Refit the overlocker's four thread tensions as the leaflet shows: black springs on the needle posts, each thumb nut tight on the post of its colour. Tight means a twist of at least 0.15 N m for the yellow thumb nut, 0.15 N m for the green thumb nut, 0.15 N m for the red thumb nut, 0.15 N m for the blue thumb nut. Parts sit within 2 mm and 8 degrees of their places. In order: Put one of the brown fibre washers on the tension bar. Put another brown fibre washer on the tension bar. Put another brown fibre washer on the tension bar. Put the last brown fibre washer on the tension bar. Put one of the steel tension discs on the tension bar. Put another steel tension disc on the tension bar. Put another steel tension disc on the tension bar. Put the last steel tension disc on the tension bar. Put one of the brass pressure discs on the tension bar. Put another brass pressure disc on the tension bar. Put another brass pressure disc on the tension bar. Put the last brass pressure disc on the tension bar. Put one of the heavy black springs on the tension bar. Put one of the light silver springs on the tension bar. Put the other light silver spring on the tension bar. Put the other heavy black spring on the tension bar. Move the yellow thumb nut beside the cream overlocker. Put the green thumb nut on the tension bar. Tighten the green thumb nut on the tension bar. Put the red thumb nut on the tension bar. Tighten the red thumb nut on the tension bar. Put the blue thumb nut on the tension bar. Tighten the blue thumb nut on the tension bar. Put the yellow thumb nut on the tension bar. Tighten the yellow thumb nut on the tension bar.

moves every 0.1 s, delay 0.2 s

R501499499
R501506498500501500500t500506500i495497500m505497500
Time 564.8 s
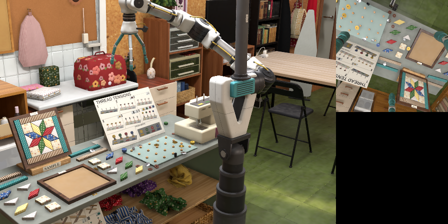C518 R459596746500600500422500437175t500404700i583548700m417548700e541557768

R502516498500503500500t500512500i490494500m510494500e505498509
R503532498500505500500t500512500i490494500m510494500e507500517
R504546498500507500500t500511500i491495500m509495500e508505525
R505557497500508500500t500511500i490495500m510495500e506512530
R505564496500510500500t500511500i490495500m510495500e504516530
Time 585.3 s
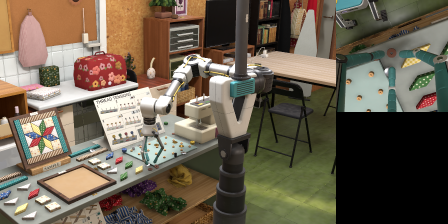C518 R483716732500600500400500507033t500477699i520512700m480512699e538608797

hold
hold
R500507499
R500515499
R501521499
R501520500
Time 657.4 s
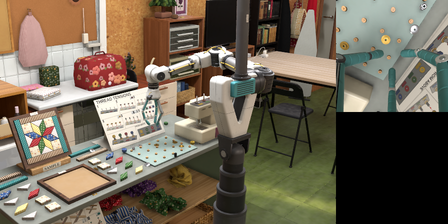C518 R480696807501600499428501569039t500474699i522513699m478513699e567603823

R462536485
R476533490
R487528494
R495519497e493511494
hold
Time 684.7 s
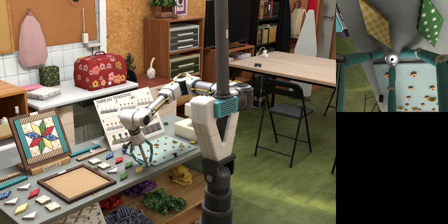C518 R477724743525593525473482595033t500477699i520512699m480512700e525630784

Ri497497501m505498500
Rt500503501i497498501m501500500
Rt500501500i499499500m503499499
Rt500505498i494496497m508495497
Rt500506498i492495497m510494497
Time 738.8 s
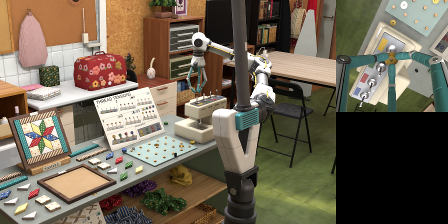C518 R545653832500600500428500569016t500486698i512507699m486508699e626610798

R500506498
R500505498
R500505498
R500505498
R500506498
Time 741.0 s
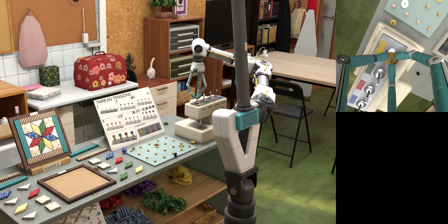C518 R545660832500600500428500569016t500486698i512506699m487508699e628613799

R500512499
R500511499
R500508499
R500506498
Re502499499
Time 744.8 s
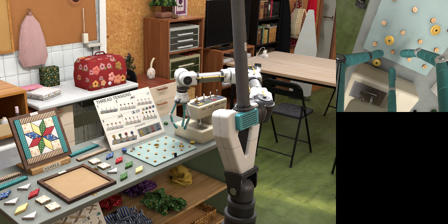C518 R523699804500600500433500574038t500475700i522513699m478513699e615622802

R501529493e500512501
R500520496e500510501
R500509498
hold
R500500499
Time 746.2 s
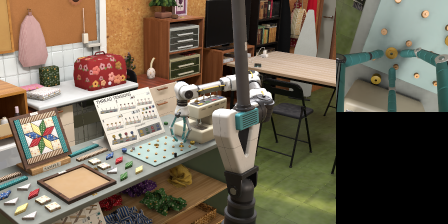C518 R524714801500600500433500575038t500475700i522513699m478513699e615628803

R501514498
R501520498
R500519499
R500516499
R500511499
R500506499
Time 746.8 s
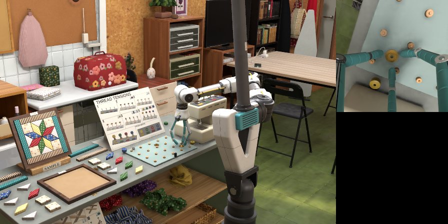C518 R524721801500600500434500575038t500475700i522513699m478513699e614632803

hold
hold
Rt500503500i498499500m502499500
Rt500505500i496498500m504498500
hold
Rt500505500i496498500m504497500
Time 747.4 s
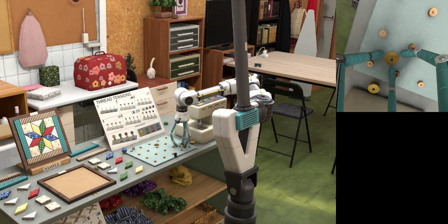C518 R524723801500600500434500575038t500475699i522513699m478513699e614632803

Rt500506499i497498500m503498500
Ri497498500m504498500
Rt500506499i501500500m504498500
Rt500499500
Ri501501500m504498500
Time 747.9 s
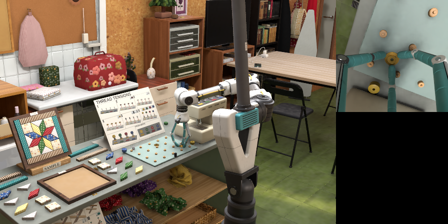C518 R524723801500600500434500575025t500481699i517509699m484509699e614632803

Rm505498500
hold
Rt500501500i498499500m503499499
R500501497t500505499i493496498m508496497
Rt500507498i491495497m509495496
Rt500507498
Rm508496498
Ri494497498m508496498
Rt500504499i492496498m509495497
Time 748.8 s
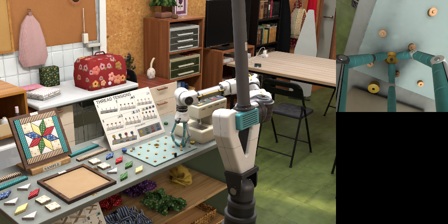C518 R524723801500600500434500575017t500485698i513507698m488506698e614632803

Rt500505499i491495498m511494497
Rt500506498i490495497m512494496
hold
R501499498
R501495498
R501489498
R501480498
R503467499
R507455500e511481498
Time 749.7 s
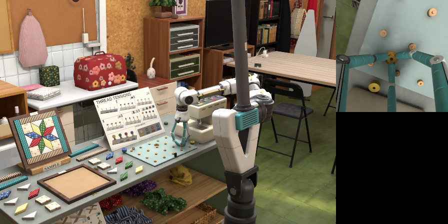C518 R524720801500600500434500575016t500485698i513507698m488506698e615632803

R512443501500499500500e516478497
R518437501e520475495
R521433502500498500500
R522431502
R522432503500498499500
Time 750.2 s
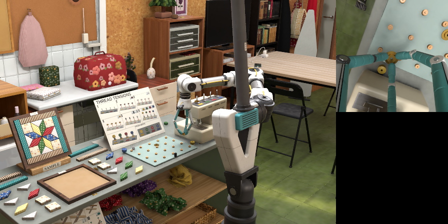C518 R529699802499600500433499574016t500485697i513507698m488506698e621623802

R522433505499498499500
R523434510499498499500
R525435516e515483493
R526439524500498499500e514484493
R527445532e511486494
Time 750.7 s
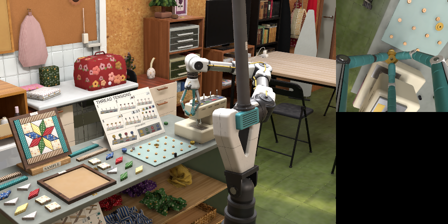C518 R537674804499600500431500572016t500485697i513507698m488506698e628617800

R527452541500498499500e507491496
R527461549e505494497
R525471555501498499500
R523480559
R520488555501498500500
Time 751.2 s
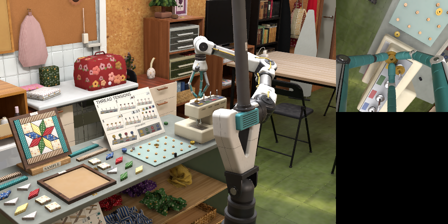C518 R548654820500600499429500571016t500485697i513507698m488506698e632611797

R516494548t500504500i494497499m506497499
R512500536t500504500
R507503521t500496504i502503504m497503504
R504503509t500498503i501502503m498502503
Rt500500502i500501502m500501502
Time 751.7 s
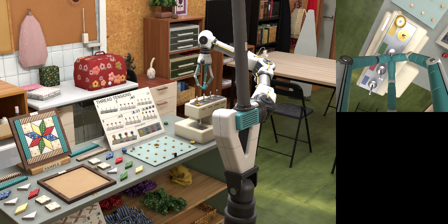C518 R556651842499600499428500569001t500491697i507503697m496502697e630612798

Rt500504500i497498500m503498500
Rt500505500i496497500m503498500
R499498496500502500500t500497500i504502500m494503500
R496498490500508500500t500490500i509506500m489507500
R491498482500516500500t500485500i514508500m485509500
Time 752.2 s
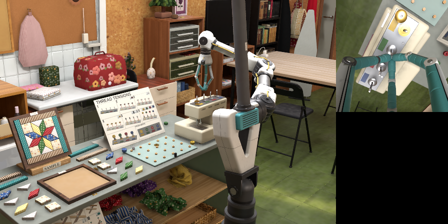C518 R556651843500600500428500569000t500492700i506503700m495502700e630612798

R488499476500522500500t500487500i512507500m488507500
R487499474500524500500t500493500
R487499473500525500500
R487499474500525500500
R486500473500525500500
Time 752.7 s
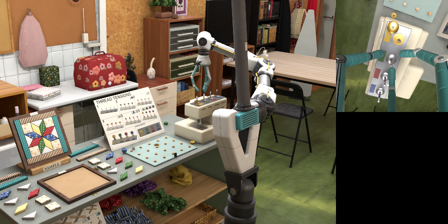C518 R552651836500600500447500585036t500475699i521512700m479512699e630612798

R487502474500524500500e499496499
R488508477500524500500
R491514481500522500500
R494518487500515500500
R497518492
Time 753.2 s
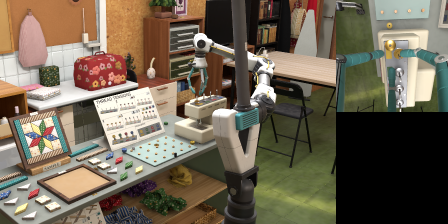C518 R547653826500600500479500598037t500475699i522512700m479512699e630610798

R499512496
hold
hold
hold
R500500498
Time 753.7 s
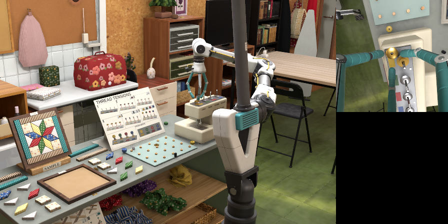C518 R546659824500600500489500599037t500475699i522512700m479512699e630612798

R500506498
R500513499
R500518499
R500518499
R499514498
R500510498
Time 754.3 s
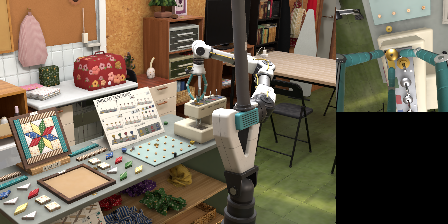C518 R546663824500600500489500599037t500475699i522512700m479512699e631614798

R500506498
hold
hold
hold
Rt500503500i497499500m502499500
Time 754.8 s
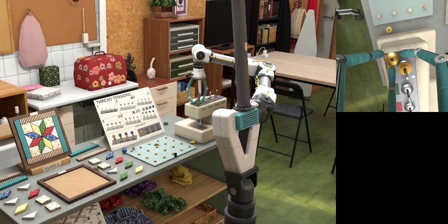C518 R546667824500600500489500599037t500475699i522512700m479512699e632616799

Rt500505500i495498500m504498500
Rt500505500
Rt500505500i496497500m504498500
Rt500505500i496497500m504498500
Rt500501500i500499500
Rt500503498i495497498m504497498
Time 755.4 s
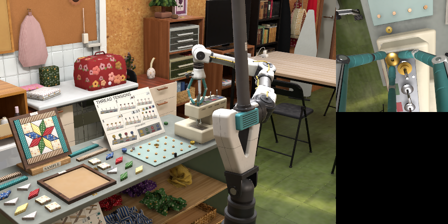C518 R546667824500600500489500599026t500481700i517510700m483510700e632616799

Rt500507497i489494496m509494496
Rt500512496i484492494m513492495
Rt500511497i486492495
Rm514493495
Rm514492495
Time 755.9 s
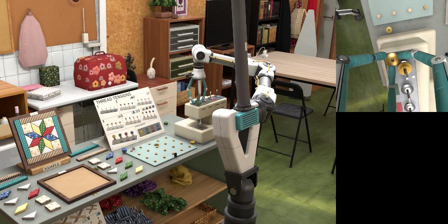C518 R546667824500600500489500599024t500483699i516509699m483509699e632616799

Ri486493495
hold
hold
R500494499
R499489498
R495484497i486494495m513491495
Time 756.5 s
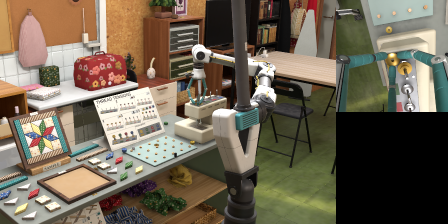C518 R546667824500600500489500599024t500483699i516509699m484510699e632616799

R488484494
R474494489e478490502
R459509484
R450527481
R448540481
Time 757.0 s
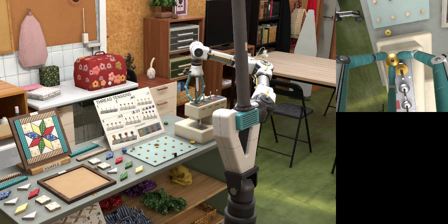C518 R539664821500600500489500599024t500483699i515509699m483510699e626612799

R451548482
R454551482t500509497i486495495
R456554483e464516504
R458556484
R460557485
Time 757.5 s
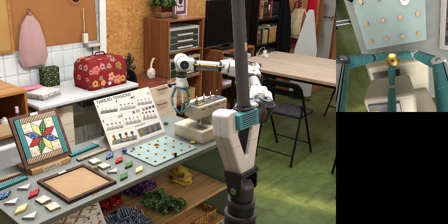C518 R519683814501600500489500599024t500483699i515510699m483509699e609617801

R462555485i487493496m515493495
R468549487
R474539489500500501500t500509498i488491496m516494495
R483529492e484513499
R491520495e490507499
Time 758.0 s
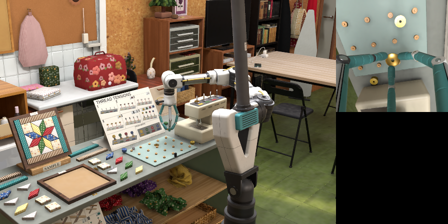C518 R504705809501600500489500599024t500483698i515511699m483509699e595625802

R496512497e496506500
Re499503500
hold
Ri485494495
hold
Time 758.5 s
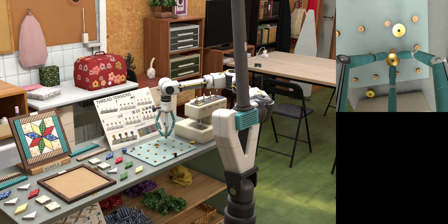C518 R501711808500600500489500599024t500483699i516509699m484511699e593627801

hold
R500505499
R500511498
R499518498
R499521498
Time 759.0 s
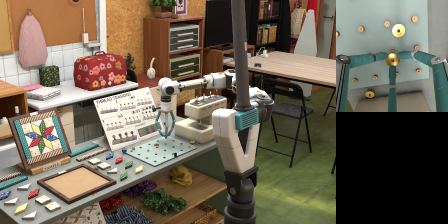C518 R501712808500600500489500599024t500483699i516509699m484511699e593627801

R499519498
R499515498i485495495m514491495
R500510498
R500507499
hold
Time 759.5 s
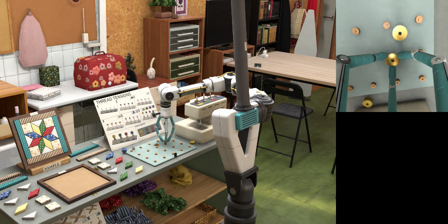C518 R501720808500600500489500599024t500483699i515510699m483510699e592631802

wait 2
Rt500504499i493496498m508496498
Rt500501500i500500501m501500500
Rt500499500i501501500m499501500
Rt500498500i501501500m499501500
Rt500498500i501501500m498501500
Rt500497500i502501500m498501500
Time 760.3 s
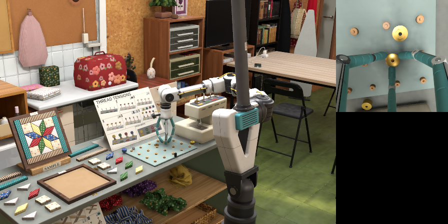C518 R501721808500600500489500599028t500481699i517512700m481511699e592632802

Rt500491500i507504500m493504500
Rt500490500i508504500
Ri507502500
hold
hold
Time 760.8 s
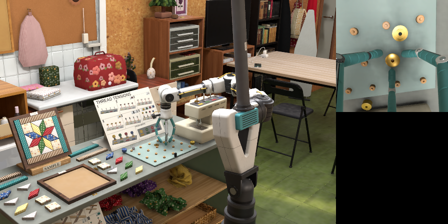C518 R501721808500600500489500599045t500471699i524515700m475514699e592632802

hold
R500497498
R500494498
R501492498501498502500
R503491497504495504500
R505492496507490507500
R507493495509487509500
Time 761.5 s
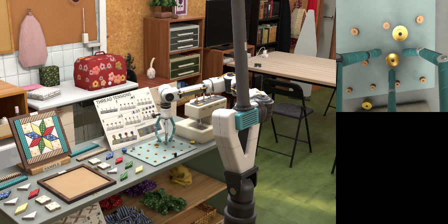C518 R501720808500600500488500599047t500470699i526515700m474515699e592631802

R508495494511484510500
R508497494512484510500e532501503
R508498493513483509500
R508499493513484509500
R509499493514484509500
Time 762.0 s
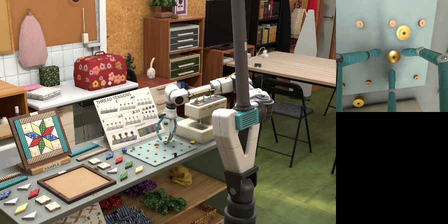C518 R503718808487598511472485595047t500470699i526515700m474515699e603631803

R509499493514484508500
R509499493515484508500
R508499493515485507500
R508500493516485507500
R508499493517485507500
